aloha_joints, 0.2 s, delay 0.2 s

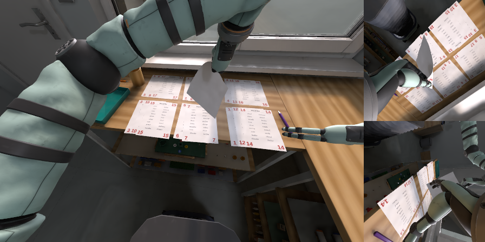R joints 3 74 31 126 127 -78 -50, 447 -331 134, 58 0 -82, 0 100 0, 81, tips 13 -31 89, 18 110 89, 3 111 91. L joints 117 23 -56 74 120 -133 -57, 602 -48 264, 86 5 -50, 50 2 86, 0, tips 13 -37 105, 14 -45 106, 5 -37 58. Torso joints 120. Base. Head 6 36. Camera 231 5 452, 59 9 -80, 10 -99 -4
[2.039, 0.402, -0.984, 1.291, 2.102, -2.317, -0.991, 0.00, 0.013, -0.037, 0.105, 0.014, -0.045, 0.106, 0.005, -0.037, 0.058, 0.057, 1.292, 0.541, 2.203, 2.214, -1.367, -0.875, 1.00, 0.013, -0.031, 0.089, 0.018, 0.110, 0.089, 0.003, 0.111, 0.091, 0.120, 0.000, 0.000, 0.000, 0.107, 0.628]

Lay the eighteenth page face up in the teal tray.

[2.049, 0.411, -0.990, 1.312, 2.117, -2.321, -0.971, 0.00, 0.013, -0.044, 0.103, 0.015, -0.037, 0.103, 0.005, -0.037, 0.058, 0.040, 1.286, 0.567, 2.219, 2.218, -1.372, -0.868, 1.00, 0.013, -0.031, 0.089, 0.018, 0.110, 0.089, 0.003, 0.110, 0.091, 0.120, 0.086, 0.014, 0.204, 0.107, 0.628]
